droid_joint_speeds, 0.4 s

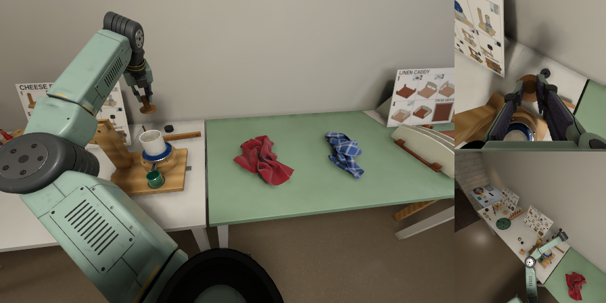R joints -58 107 71 70 101 92 -42, 865 267 242, 43 25 -87, 50 -86 0, 23. Torso joints 587. Base. Head -6 43. Camera 238 -8 501, 72 -7 -69, -10 -99 0

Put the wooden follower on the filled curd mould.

[-0.29, 0.03, -0.15, 0.46, -0.12, 0.12, -0.20, 0.89, 0.000, 0.000, 0.000, 0.000, 0.00, 0.00]
